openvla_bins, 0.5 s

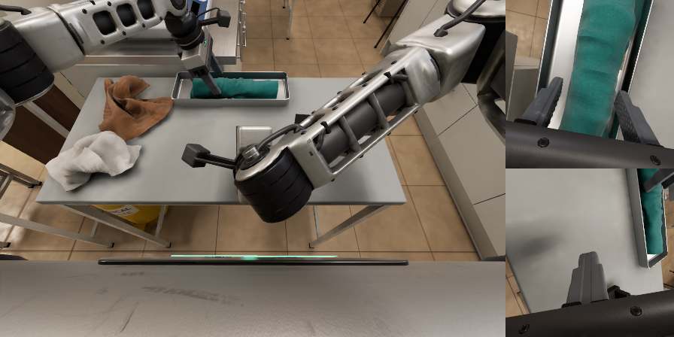R -17 -28 414, -18 -21 96, 1 -98 -21, 0. L -99 -243 582, 31 38 87, 0 91 -40, 62. Base. Head 0 62. Camera 1252, 0 -47 -88

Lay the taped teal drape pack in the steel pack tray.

128 128 128 128 128 128 0 134 136 145 128 128 128 144 128 128 128 128 128
